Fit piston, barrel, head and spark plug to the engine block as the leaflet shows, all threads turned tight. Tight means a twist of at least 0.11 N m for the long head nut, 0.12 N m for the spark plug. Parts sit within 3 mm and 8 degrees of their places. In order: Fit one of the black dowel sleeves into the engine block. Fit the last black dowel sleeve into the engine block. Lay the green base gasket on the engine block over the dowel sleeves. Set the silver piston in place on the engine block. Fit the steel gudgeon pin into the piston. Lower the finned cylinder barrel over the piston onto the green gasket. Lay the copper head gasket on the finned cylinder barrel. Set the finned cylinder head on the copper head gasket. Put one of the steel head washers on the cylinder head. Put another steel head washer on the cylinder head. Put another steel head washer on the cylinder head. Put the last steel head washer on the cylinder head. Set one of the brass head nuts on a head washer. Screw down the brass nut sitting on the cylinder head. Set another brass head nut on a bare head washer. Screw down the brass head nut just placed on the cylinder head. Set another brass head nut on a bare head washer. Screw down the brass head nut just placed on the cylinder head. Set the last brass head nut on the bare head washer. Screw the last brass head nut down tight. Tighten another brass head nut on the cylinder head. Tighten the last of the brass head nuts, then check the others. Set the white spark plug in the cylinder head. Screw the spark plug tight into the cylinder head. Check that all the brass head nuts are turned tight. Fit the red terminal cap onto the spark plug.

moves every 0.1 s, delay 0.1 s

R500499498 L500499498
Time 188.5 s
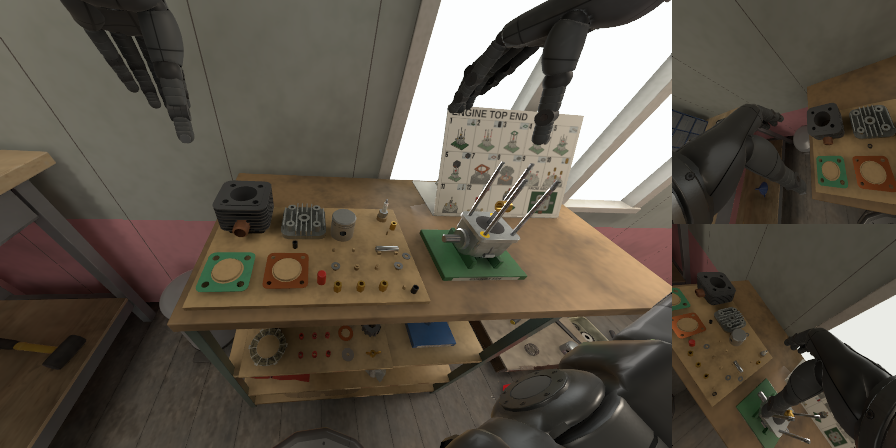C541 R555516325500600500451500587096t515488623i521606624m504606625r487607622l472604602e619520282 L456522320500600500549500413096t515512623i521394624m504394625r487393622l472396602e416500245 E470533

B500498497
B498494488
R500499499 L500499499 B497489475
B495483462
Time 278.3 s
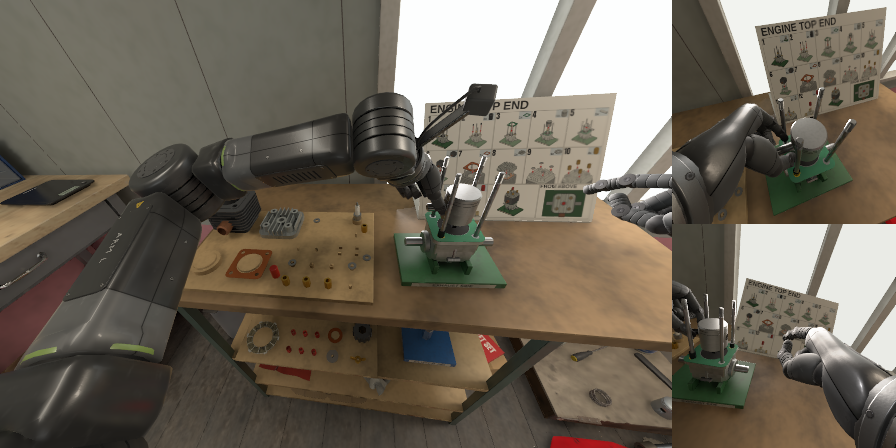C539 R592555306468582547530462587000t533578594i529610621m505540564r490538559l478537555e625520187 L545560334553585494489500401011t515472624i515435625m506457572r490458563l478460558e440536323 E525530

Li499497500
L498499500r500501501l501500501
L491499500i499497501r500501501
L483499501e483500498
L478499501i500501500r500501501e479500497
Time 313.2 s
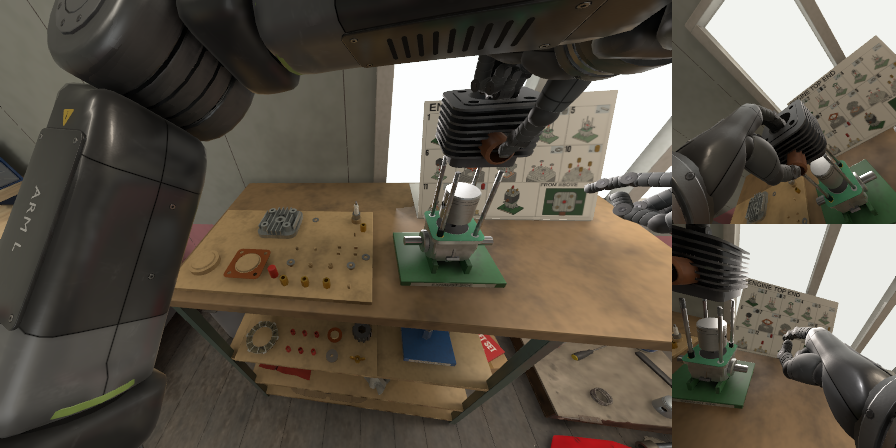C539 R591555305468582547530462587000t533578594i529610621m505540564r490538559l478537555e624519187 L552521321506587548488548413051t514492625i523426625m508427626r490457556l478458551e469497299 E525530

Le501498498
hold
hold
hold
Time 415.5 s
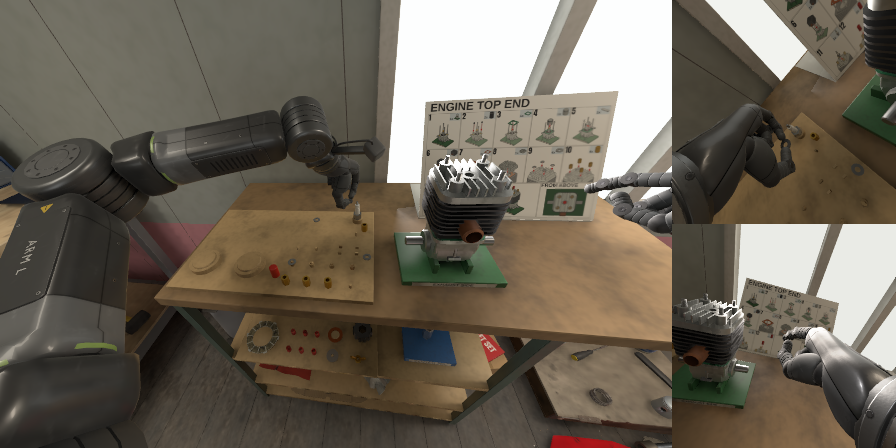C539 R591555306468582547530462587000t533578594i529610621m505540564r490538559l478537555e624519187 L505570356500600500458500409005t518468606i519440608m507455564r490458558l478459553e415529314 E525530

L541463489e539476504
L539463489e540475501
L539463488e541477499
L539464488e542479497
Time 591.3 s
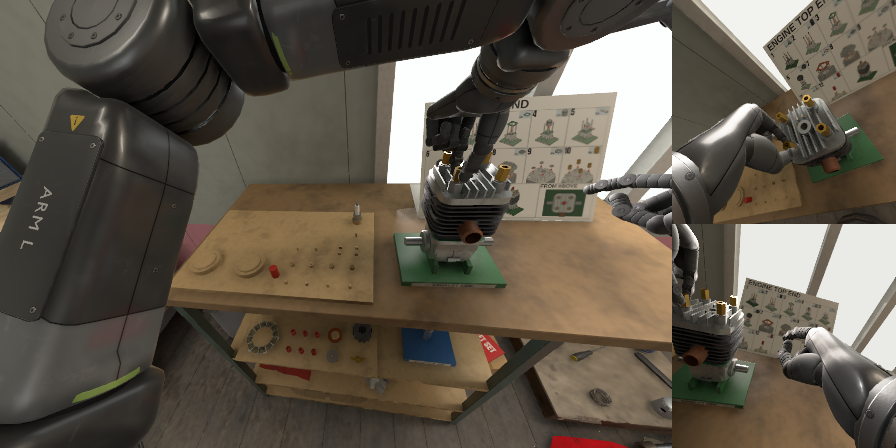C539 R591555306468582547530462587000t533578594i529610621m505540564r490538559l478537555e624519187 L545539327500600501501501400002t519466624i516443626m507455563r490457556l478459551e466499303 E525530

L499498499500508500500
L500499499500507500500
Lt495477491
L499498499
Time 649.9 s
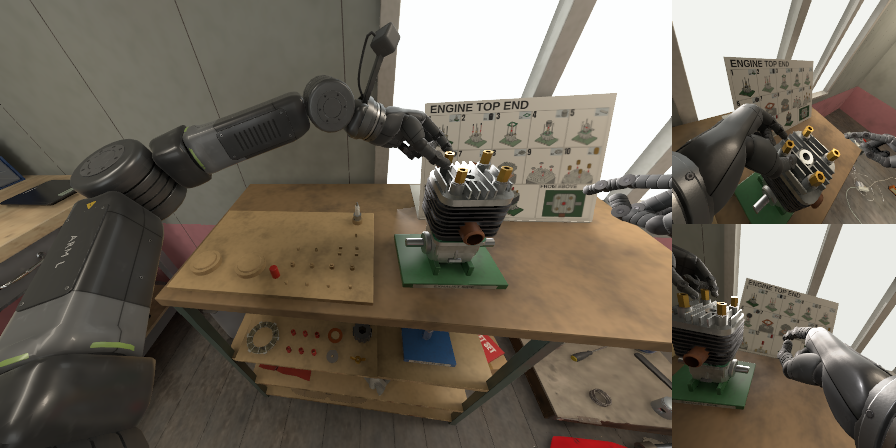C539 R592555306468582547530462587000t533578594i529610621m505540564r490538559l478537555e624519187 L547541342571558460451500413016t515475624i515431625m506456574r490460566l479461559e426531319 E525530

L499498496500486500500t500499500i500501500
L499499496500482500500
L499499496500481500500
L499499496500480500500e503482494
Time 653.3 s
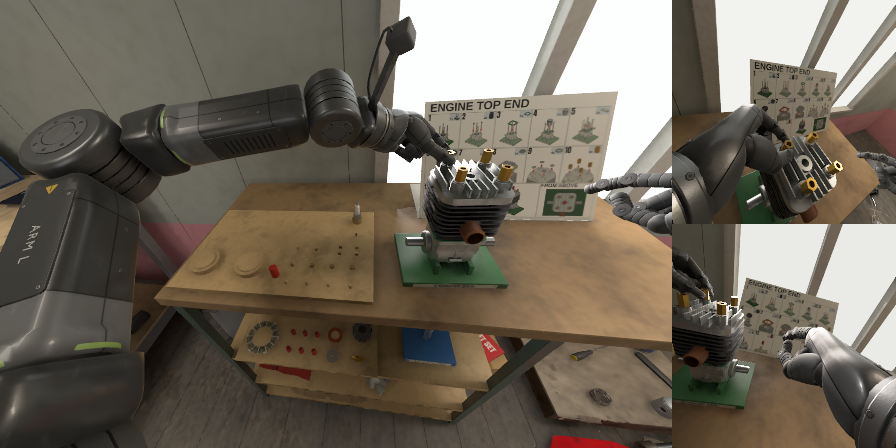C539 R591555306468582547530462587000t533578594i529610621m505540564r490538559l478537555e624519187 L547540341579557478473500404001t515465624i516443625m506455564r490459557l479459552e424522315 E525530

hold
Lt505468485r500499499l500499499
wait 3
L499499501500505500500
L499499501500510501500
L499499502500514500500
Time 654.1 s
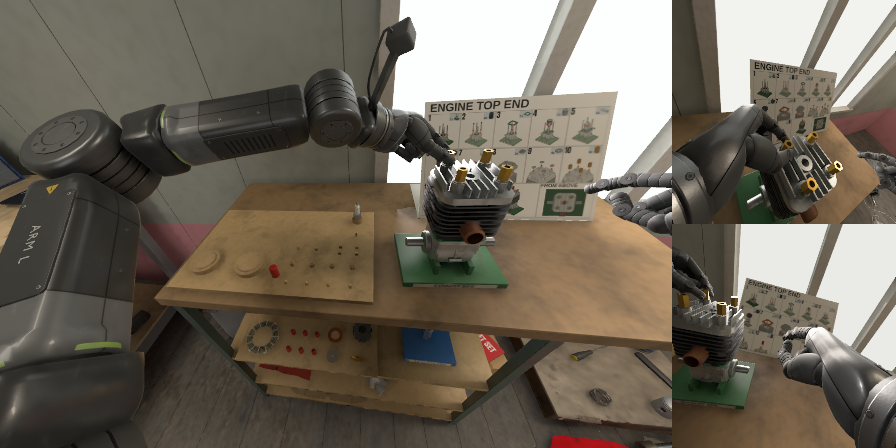C539 R591555306468582547530462587000t533578594i529610621m505540564r490538559l478537555e624519187 L547540342578557475469500405001t516465624i516443625m506454563r490458556l478458551e424523316 E525530

L499499502500516500500
L499498502500515499500
L499498501500512500500
hold
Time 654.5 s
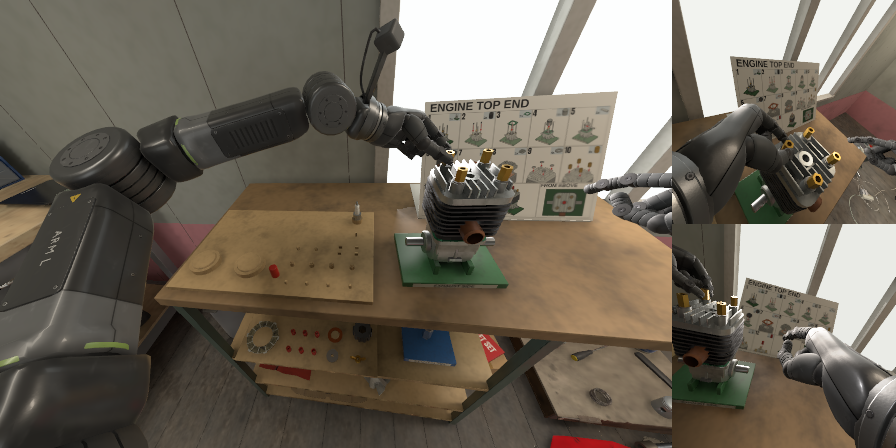C539 R591555306468582547530462587000t533578594i529610621m505540564r490538559l478537555e624519187 L547540342572558461453500412000t516464623i517445624m506455563r490458556l478458550e425528318 E525530

hold
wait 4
L498498499
hold
hold
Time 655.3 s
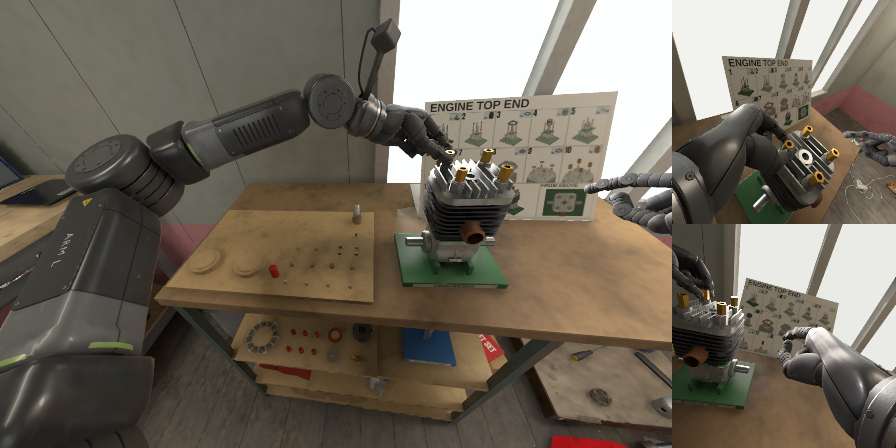C539 R591555305468582547530462587000t533578594i529610621m505540564r490538559l478537555e624519187 L546540342570558458448500414001t516465624i517443625m506455563r490458556l478458550e426530318 E525530

L499498500500505499500
L499498500500509499500
L499498501500513500500e511512506
L500498501500515500500
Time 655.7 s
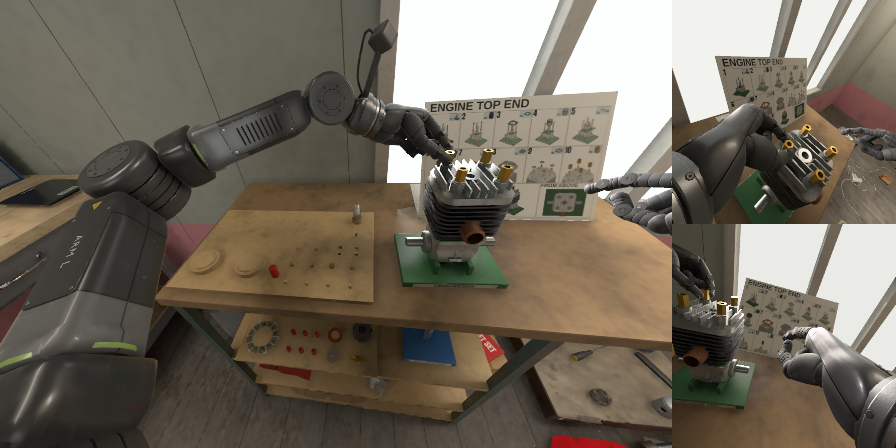C539 R591555305468582547530462587000t533578594i529610621m505540564r490538559l478537555e624519187 L547540342567557452442500419001t516465624i516443625m506455563r490458556l478458550e427533319 E525530

L500498501500514500500
L499498500500510499500
Lt503470485i506529484r500499500
L499500498500502500500
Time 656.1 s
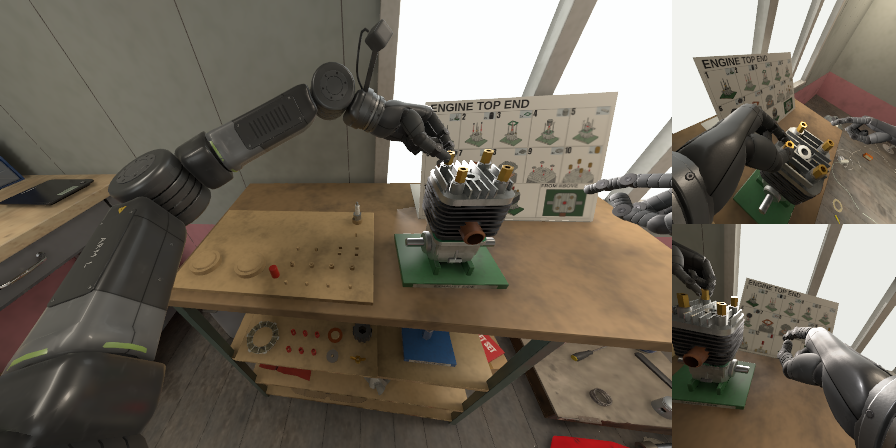C539 R591555305468582547530462587000t533578594i529610621m505540564r490538559l478537555e624519187 L546540342558557442429500429000t516462623i517446624m506454563r490458556l478458550e432537322 E525530

hold
Lt503470485i506531483
hold
L501500497t503477489i505526486m500501500r500500501l500500501
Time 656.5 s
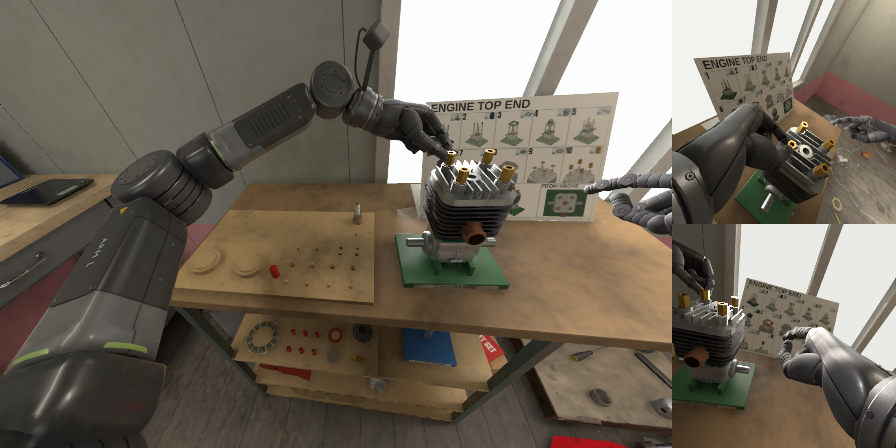C539 R591555305468582547530462587000t533578594i529610621m505540564r490538559l478537555e624519187 L546539343558557442429500430000t515459622i517446625m506455563r490457556l478458550e433537322 E525530

L498497499t501492496i502511494m500502503r500501502l501502502
L497495500t500509501i499492500m500502508r500501505l501503505
Lt500516502i498484501m500501509r500502505l501502507
Li498483502m500500507l500501506
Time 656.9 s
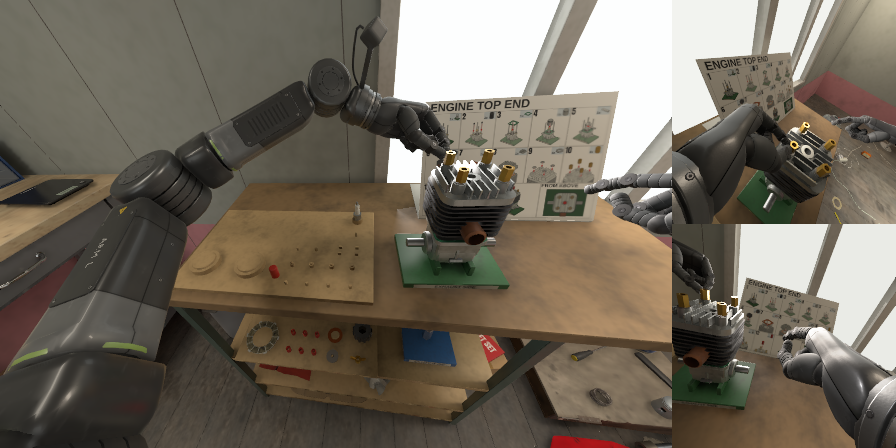C539 R591555305468582547530462587000t533578594i529610621m505540564r490538559l478537555e624519186 L545539343557557442429500430000t515462622i516445623m506457569r490458560l479461554e432537321 E525530

L500499499i499489501m500500502r500500502
Li500497501m500500502r500500502l500500502
hold
Li500501500r500500502
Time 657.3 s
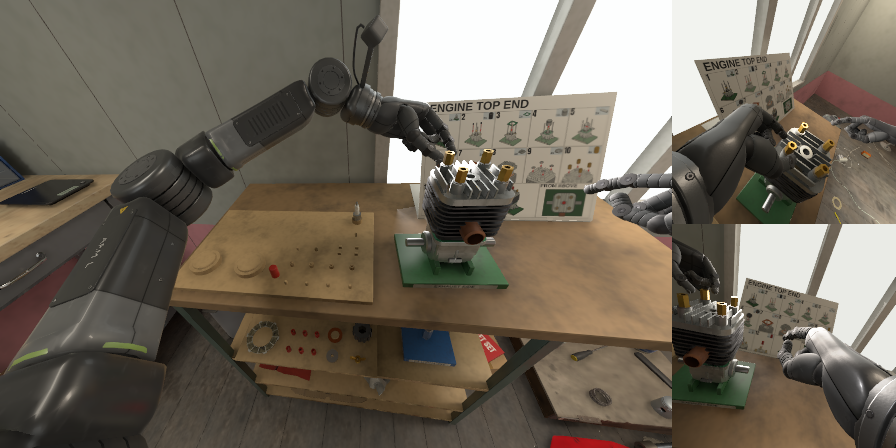C539 R591555306468582547530462587000t533578594i529610621m505540564r490538559l478537555e624519187 L545539343557557442429500430016t515475624i515430626m506457574r490459563l479461559e433537322 E525530

hold
Lr500500502
Lr500501501
hold
Lr500501501
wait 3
L500499499
hold
hold
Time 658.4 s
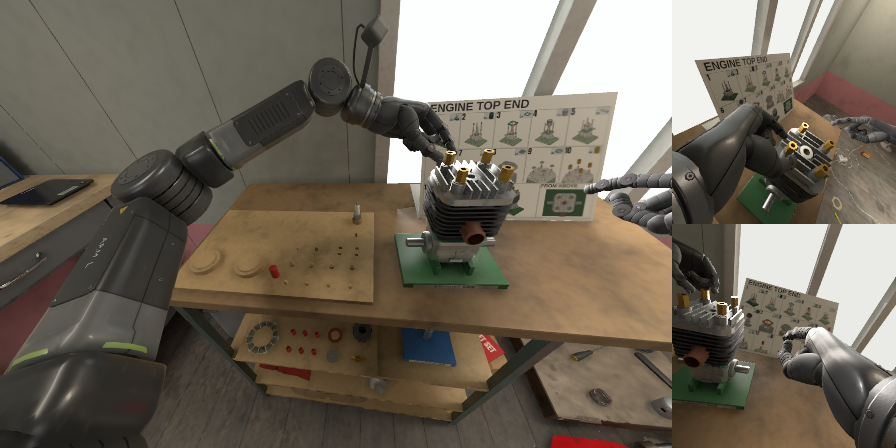C539 R591555306468582547530462587000t533578594i529610621m505540564r490538559l478537555e624519187 L545539343557557442429500430016t515475624i515431625m506457574r490460566l479461560e433537322 E525530

hold
L498500498501496500500
L498500497501490501500
L498500496501483502500
L499500494501478502500e482471488
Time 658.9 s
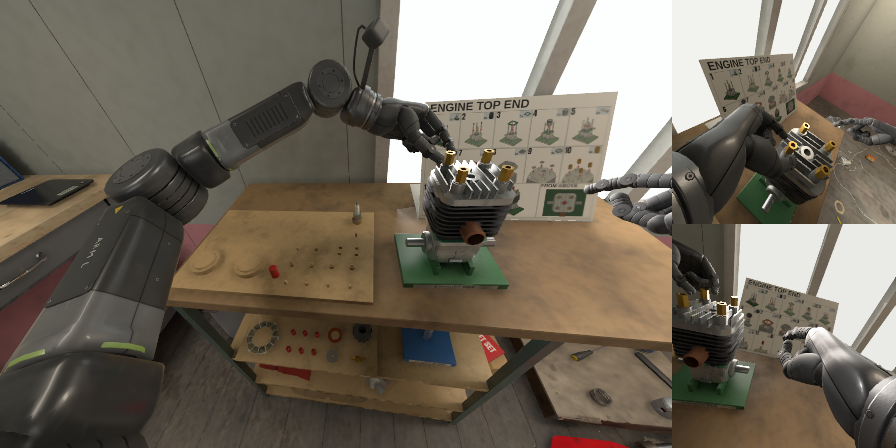C539 R591555305468582547530462587000t533578594i529610621m505540564r490538559l478537555e624519187 L545539343560558445433500426016t515475624i515431625m506457574r490460566l479461560e430536321 E525530

Re501502501 L499501493501474502500e484462484
L499501492501472502500
L499503494501471503500
L500499494501471502500
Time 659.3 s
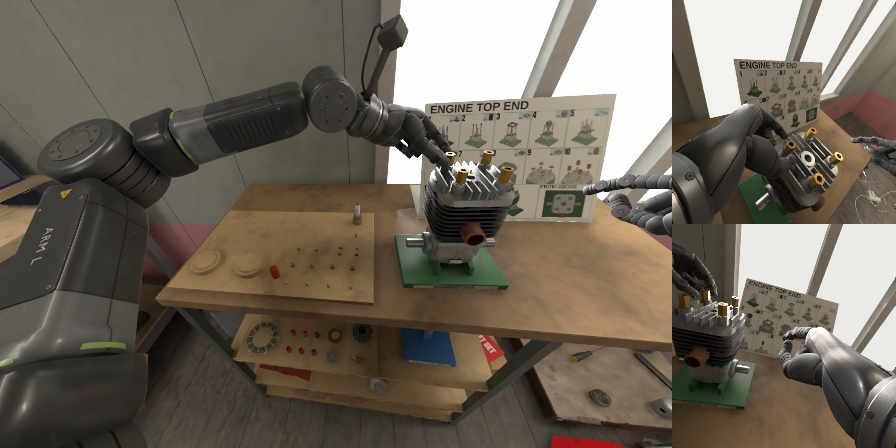C539 R592555306468583547530462588000t533578594i529610621m505540564r490538559l478537555e625519187 L546540342573561469461500408016t515475624i515431625m506457574r490460566l479461560e425523316 E525530

L500499495500470502500
L501498495500469501500
L502497496500472501500e530475492
L502498496500476501500
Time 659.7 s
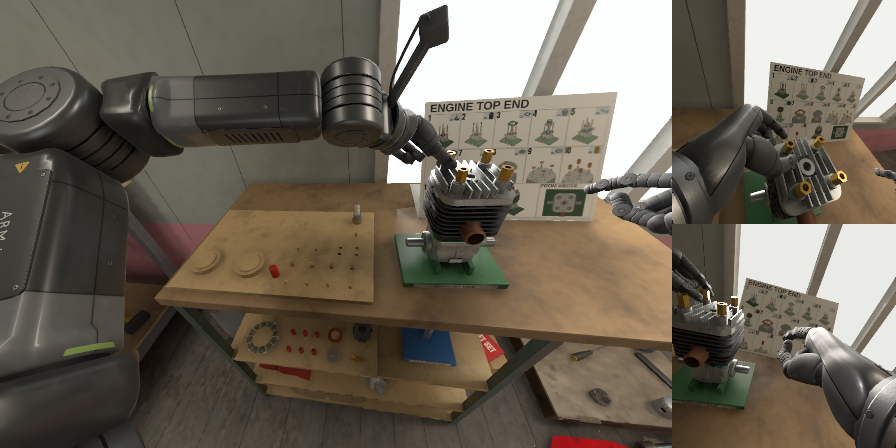C539 R591555306468582547530462587000t533578594i529610621m505540564r490538559l478537555e624519187 L546540341577563505506500400016t515475624i515431625m506457574r490460566l479461560e433508310 E525530

L501498497500481501500
L500499498500487500500
L499499499500493500500
hold
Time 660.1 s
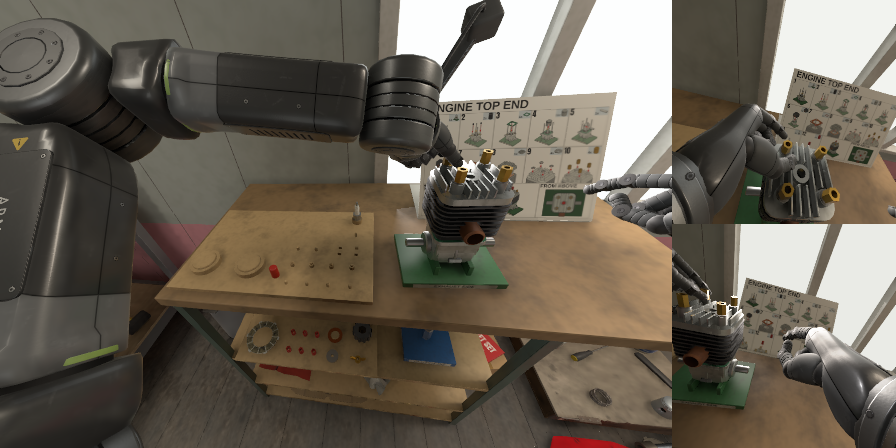C539 R591555306468582547530462587000t533578594i529610621m505540564r490538559l478537555e624519187 L547540341574564522528500404016t515475624i515431625m506457574r490460566l479461560e440504309 E525530

hold
hold
hold
L499499498500496500500t500498500i500502500
L499499498500493500500t501492498i501508498m500500498r500500498l500500499
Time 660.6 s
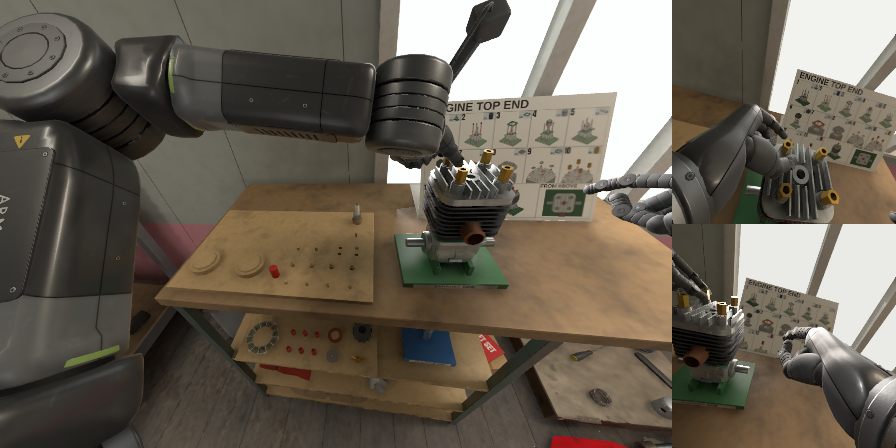C539 R591555306468582547530462587000t533578594i529610621m505540564r490538559l478537555e624519187 L547540341573564523530500405016t515475624i515431625m506457574r490460566l479461560e441504308 E525530

L500499497500489500500t500497499i500503499m500499500r499500500l501500500
L499499497500488500500t500502500i499499500l501500500
L499499497500489500500i499496501m500500501r500500501e518491493
L499499498500492500500t500503501
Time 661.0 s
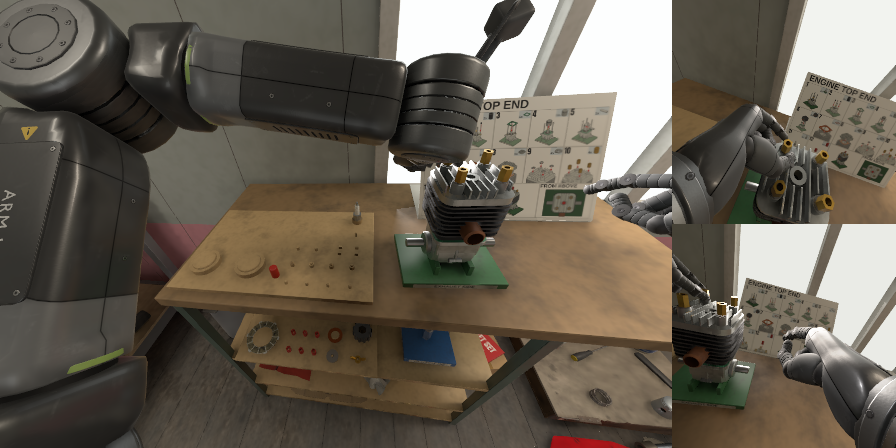C539 R591555306468582547530462587000t533578594i529610621m505540564r490538559l478537555e624519187 L547540340569564534544500410013t515472623i515434625m506456574r490460566l479461559e447501307 E525530

L498499499500495500500
hold
L498499500
hold
hold
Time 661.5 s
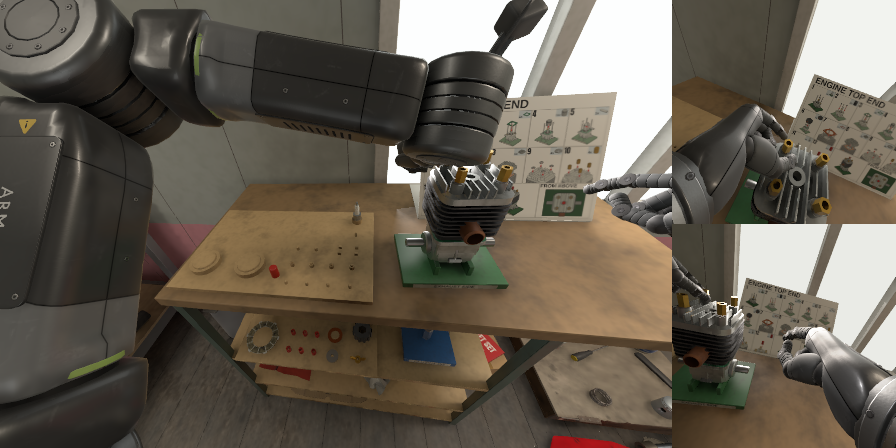C539 R591555306468582547530462587000t533578594i529610621m505540564r490538559l478537555e624519187 L547540340567564538549500413015t515474624i515432625m506457574r490460566l479461559e450499306 E525530

Lt500495500i500504500
L498499500
Lt500495500i500504500
Lt500496500i500504500
Lt500497500i500504500
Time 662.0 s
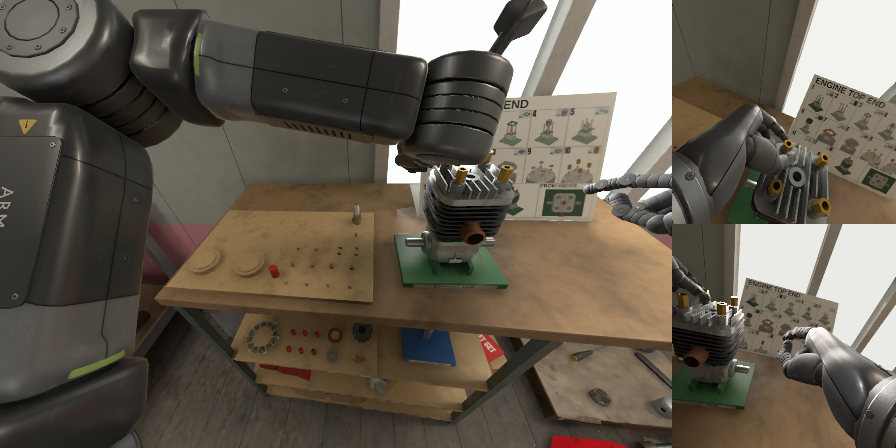C539 R591555306468582547530462587000t533578594i529610621m505540564r490538559l478537555e624519187 L547540341567564538549500413008t515470624i515436625m506457574r490460566l479461559e450499306 E525530

Lt500496500i501505500
Lt500496500i501505500
Lt500501500i501505500
Lt501489496i502511496m500500499r500500499l500500499
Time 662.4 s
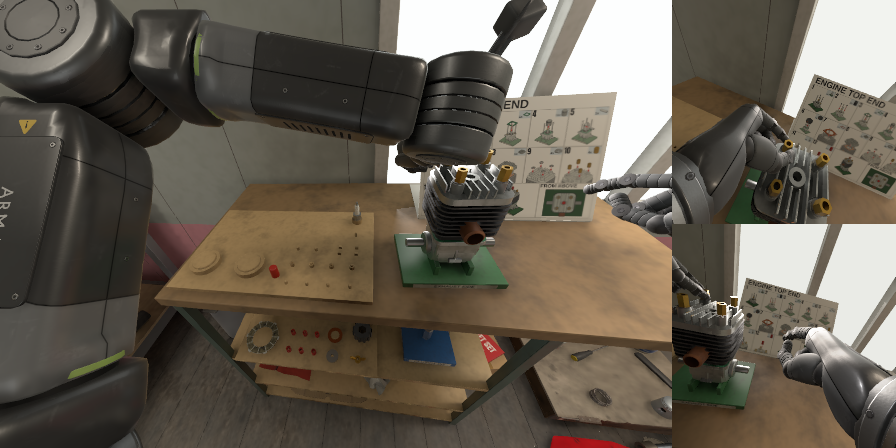C539 R591555306468582547530462587000t533578594i529610621m505540564r490538559l478537555e624519187 L547540341567564538549500413003t515467625i516440626m506457574r490460566l479461559e450500306 E525530

Lt503475490i504523489m500500497r500500497l500500498
Lt504465483i506531482l500500497
L498498500500501500500t504467484i506530483m500500497r500500497
L498498500500504500500t504467484m500500497r500500497l501499497
L498498500500506499500i506530484m500500497r500500497
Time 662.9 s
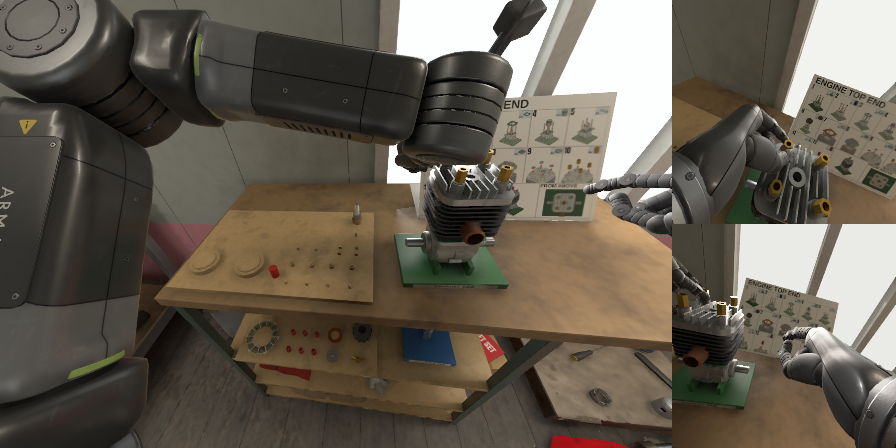C539 R591555306468582547530462587000t533578594i529610621m505540564r490538559l478537555e624519187 L546540341567565537548500413001t515465624i516443625m506456571r490460563l479461556e449500306 E525530

L498498500501506499500m500500497r500500497l500499498
L498498500501505500500m500500497r500500497l500500498
hold
Lm500500497r500499498l500499498
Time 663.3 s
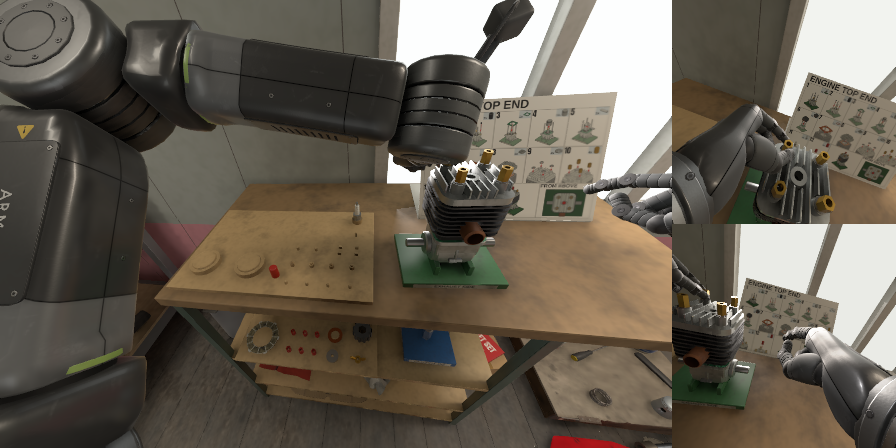C539 R591555306468582547530462587000t533578594i529610621m505540564r490538559l478537555e624519187 L547540341569564533542501409001t515465624i516443625m506456567r490460559l479460554e446501307 E525530

hold
hold
Lm500499498r499499499l500499499
hold
hold
Lr500498499
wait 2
L497498500500502500500
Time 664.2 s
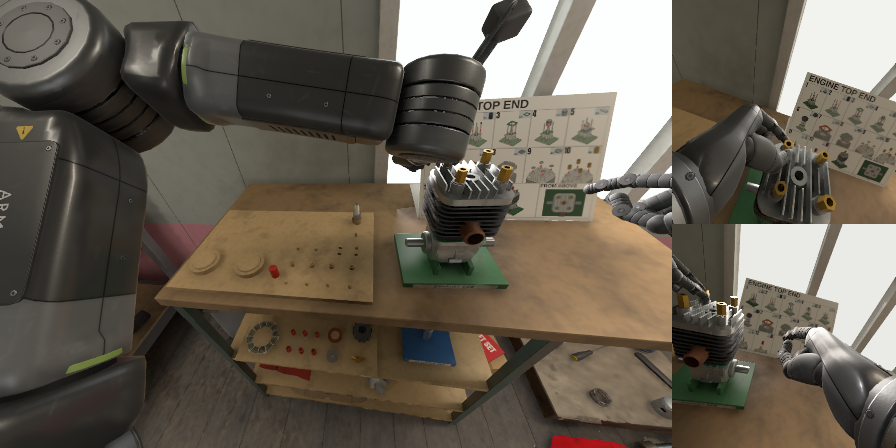C539 R591555306468582547530462587000t533578594i529610621m505540564r490538559l478537555e624519187 L547540341570564532542501409001t515465624i516443625m507455563r490457556l478458551e446501307 E525530

L497498500500504500500
L497498500500505499500
L497498500500505499500
hold
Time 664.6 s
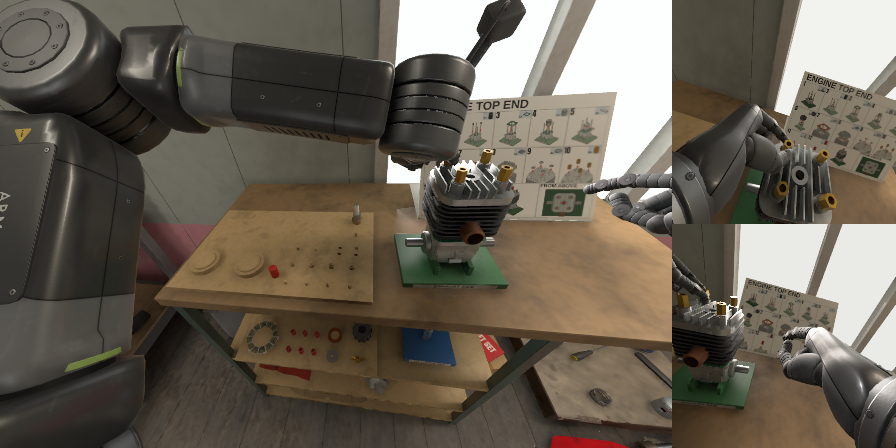C539 R591555306468582547530462587000t533578594i529610621m505540564r490538559l478537555e624519187 L546540341571564529538500407001t515465624i516443625m507455563r490457556l478458551e444502307 E525530

hold
hold
L498498500500502500500
L498498500500504500500
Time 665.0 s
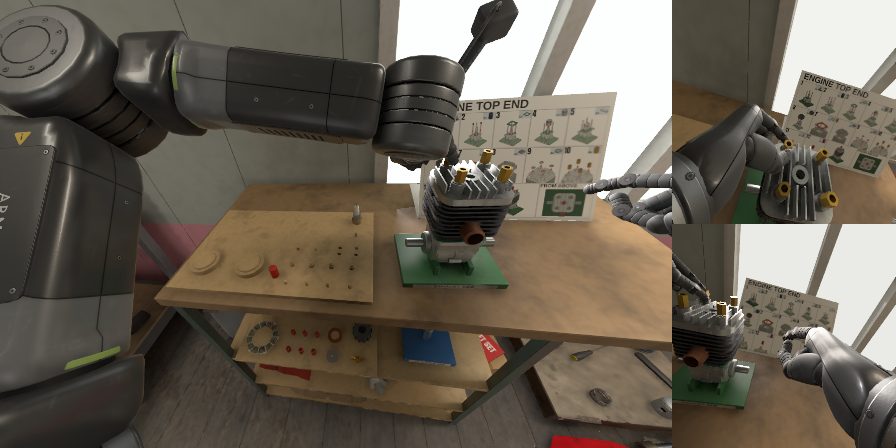C539 R591555306468582547530462587000t533578594i529610621m505540564r490538559l478537555e624519187 L546540341572564527534500406001t515465624i516443625m507455563r490457556l478458551e442503308 E525530

L498498500500505500500
L498498500500505500500
L498498500t504469485i506528484
hold
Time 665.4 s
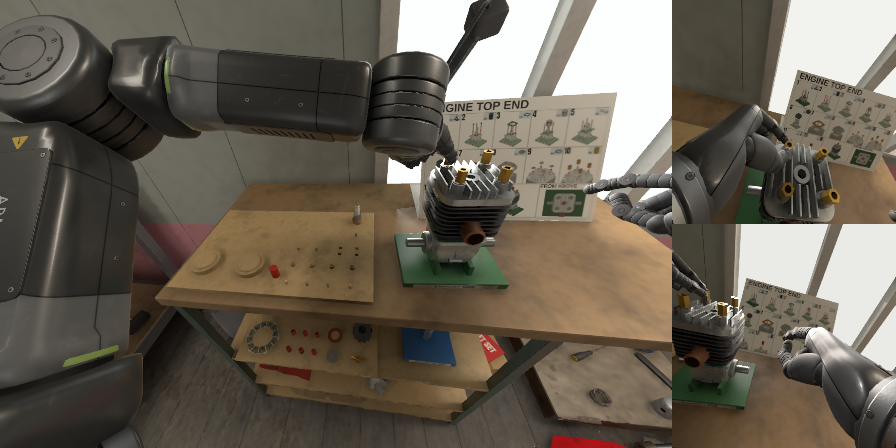C539 R592555306468582547530462587000t533578594i529610621m505540564r490538559l478537555e624519187 L546539341574564522529500404000t515462623i517446624m507455563r490457556l478458551e440504309 E525530

hold
Li506529484
hold
hold
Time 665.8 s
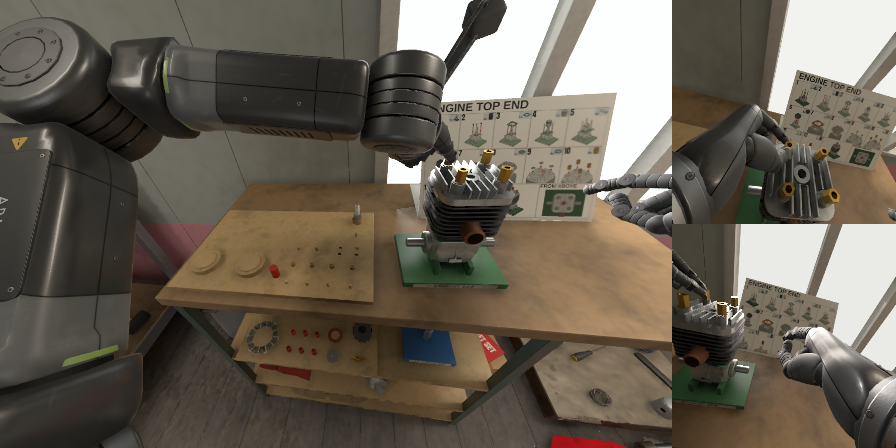C539 R592555306468582547530462587000t533578594i529610621m505540564r490538559l478537555e624519188 L546539341574564522529500404000t515461623i517446624m507455563r490457556l478458551e440504309 E525530

hold
Li506530483
Lt505469485
Lt505472486
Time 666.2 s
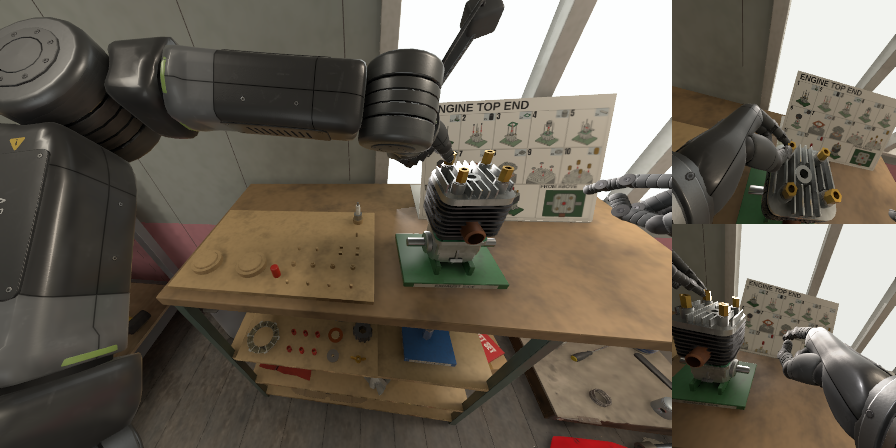C539 R592555306468582547530462587000t533578594i529610621m505540564r490538559l478537555e625519188 L546539341574564522529500404000t514459622i517447624m507455563r490457556l478458551e440504309 E525530

L504501500t504477490i505523488m500500501r500501501l500501501
L504498500t502494497i501506496m500501505r500501502l500500503
L504495500t502511502i499489501m500501509r500503506l501502506e503496497
L504493500t502516502i498485501m500501506r500502506l500501504e502495497
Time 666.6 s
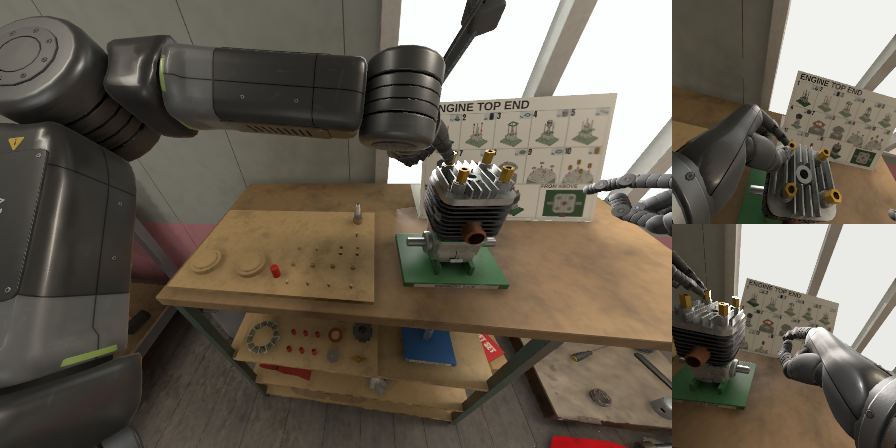C539 R592555306468582547530462587000t533578594i529610621m505540564r490538559l478537555e625519188 L546539341573564522529500404000t513461622i516446624m507456566r490458558l478459553e440504309 E525530

Lt503516502i498484502e502496498
L500496499t502510501i499491501m499500502r500500502l500500502
L498498499t500502500i500498500r500500502
Li500502500m500500502r500500502
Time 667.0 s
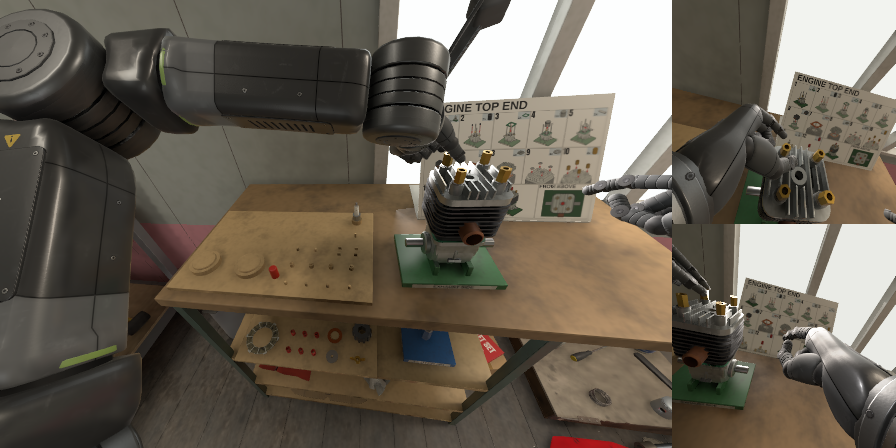C539 R592556306468582547530462587000t533578594i529610621m505540564r490538559l478537555e624519187 L546538341573564522529500404020t515478625i515429626m506457572r490460563l478460557e440503308 E525530

Lt500497500m500500502r500500502l501500501
Li500501500r500500502
Lt500499500l500501501
Ll500501501
hold
L498499499500499500500t500499500i500501500
L499499499499497503500
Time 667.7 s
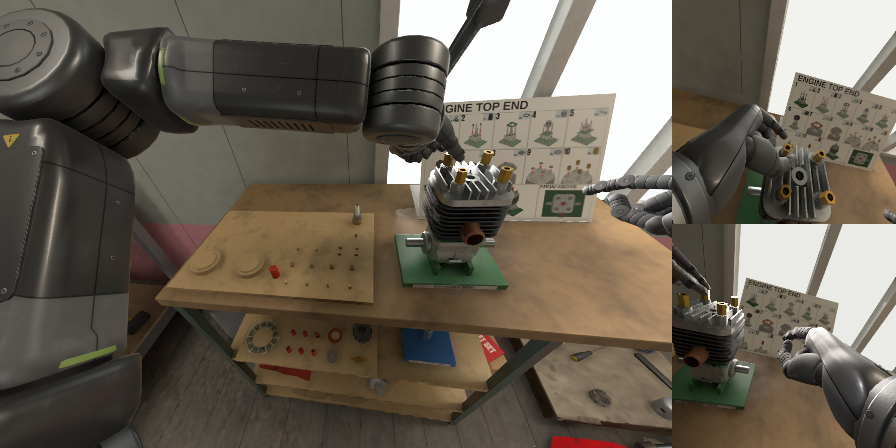C539 R592555306468582547530462587000t533578594i529610621m505540564r490538559l478537555e624519187 L546537341573564522529500404016t515475624i515431626m506457574r490460566l478461560e440503308 E525530

L500500499497494506500
L501501499495490509500
L502502499495488510500
L502501498494487511500
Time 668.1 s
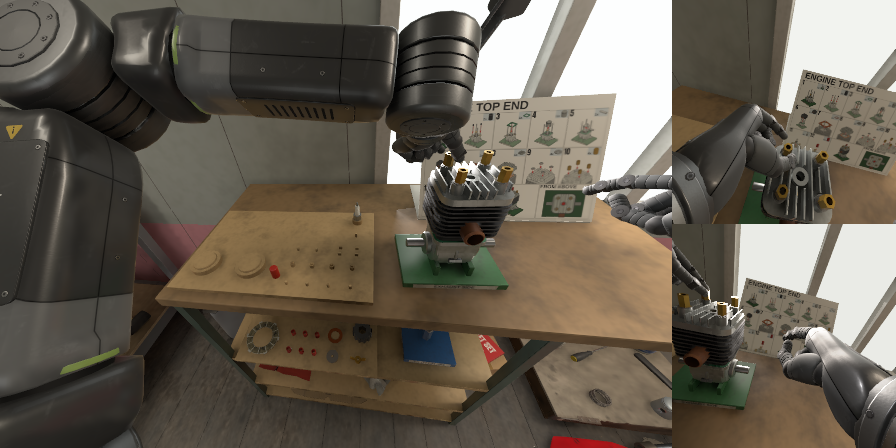C539 R592555306468582547530462587000t533578594i529610621m505540564r490538559l478537555e624519187 L547538341563573527540499408015t515474624i515432626m506457574r490460566l478461560e448500306 E525530

L502501499494486511500
L501501499494487511500
L501502499495488510500
L500501499496491508500e525496491
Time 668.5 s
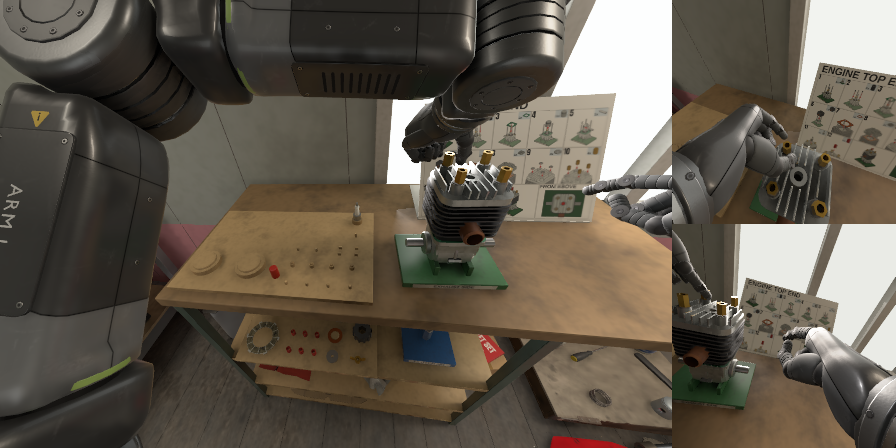C539 R592555306468582547530462587000t533578594i529610621m505540564r490538559l478537555e624519187 L547540341548582530554499416015t515474624i515432626m506457574r490460566l478461560e458498303 E525530

L500501499498494506500
L499499499499497503500
hold
hold
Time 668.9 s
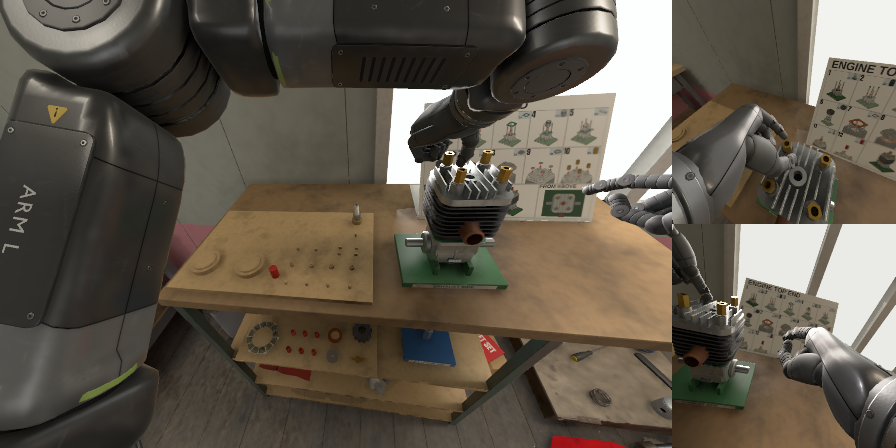C539 R591555306468582547530462587000t533578594i529610621m505540564r490538559l478537555e624519187 L547540341539587531561500421015t515474624i515432626m506457574r490460566l478461560e465496301 E525530

hold
hold
hold
L499500500
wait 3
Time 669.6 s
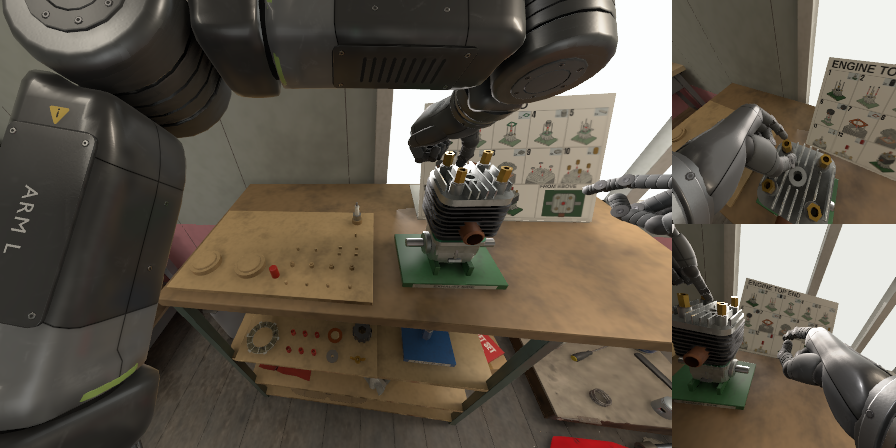C539 R591555306468582547530462587000t533578594i529610621m505540564r490538559l478537555e624519187 L547541341540587531561500421015t515474624i515432626m506457574r490460566l478461560e465497301 E525530

L498498499t500496500i500505500
Lt500495500i500506500
Li500506500
Lt500496500i501506500
Lt500496500i501506500
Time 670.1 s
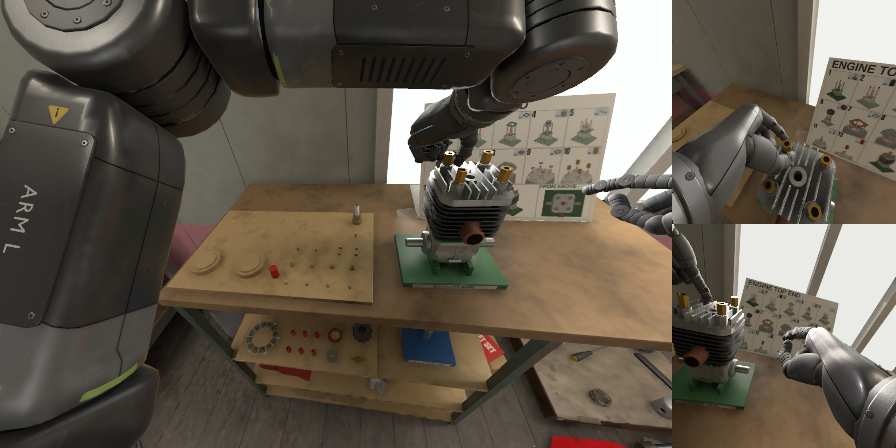C539 R591555306468582547530462587000t533578594i529610621m505540564r490538559l478537555e624519187 L547540341540587531561500421008t515470624i515437626m506457574r490460566l478461560e465496301 E525530

Lt500496500i501506500
Lt500495500i500501499
Lt500495498i501508497
Lt501485494i503518493m500500497r500500497l500500498
Lt502476490i504527489l501500497
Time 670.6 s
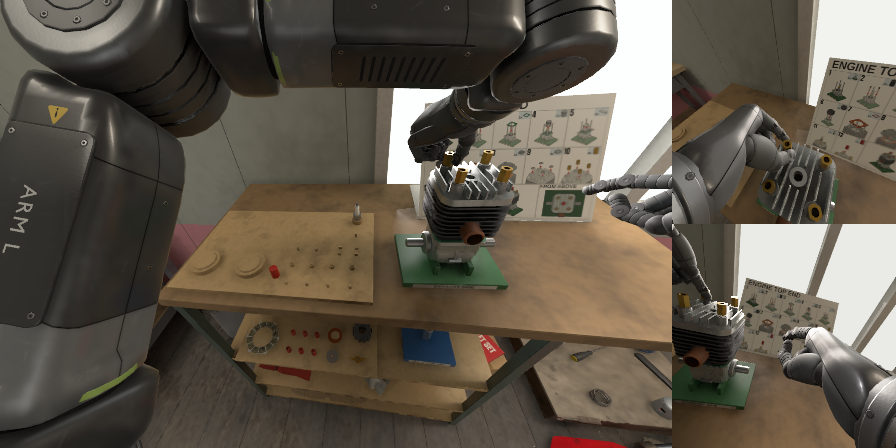C539 R591555306468582547530462587000t533578594i529610621m505540564r490538559l478537555e624519187 L547540341540587531561500421002t516466624i516441626m506456574r490460566l478461560e465496301 E525530

L498498499t503475489i505528487m500500497r500500497
Lm500500497r500500497l501499497
Lt503475489m500500497r500500497
Lm500500497r500500497l500500498
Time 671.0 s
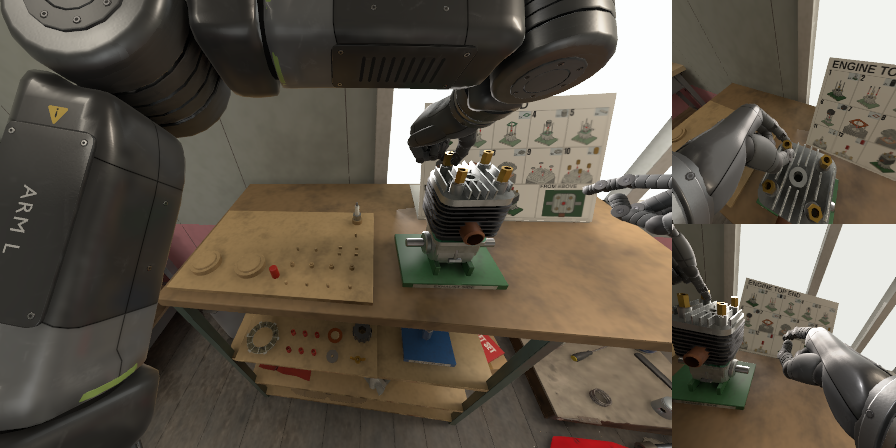C539 R591555306468582547530462587000t533578594i529610621m505540564r490538559l478537555e624519187 L547540341540587531561500421001t515465624i516443626m506456570r490460562l479460556e465496300 E525530

Lm500500497r500500497l500500498
hold
L498498498m500500497r500499498l500499498
hold
Lm500500497r500499498l500499498
L498498498500502500500
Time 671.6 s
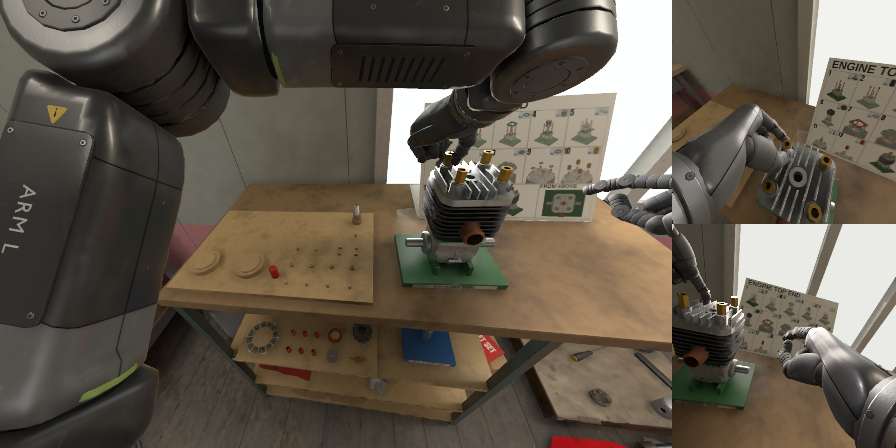C539 R591555306468582547530462587000t533578594i529610621m505540564r490538559l478537555e624519187 L547540341540587531561500421001t515465624i516442626m506456565r490459558l479459552e465496300 E525530

L497498499500506500500
L497498499500512500500t504475490m500499499r499498499l500499500
L497498500500517499500
L497498500500519499500
